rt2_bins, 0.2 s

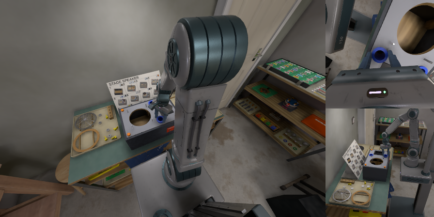R 347 -29 1043, -9 17 -98, 88 48 1, 48. Base. Camera -6 118 1598, 58 -27 -77, -42 -91 0

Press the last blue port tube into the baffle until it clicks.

0 128 128 120 128 128 128 166 128 128 128
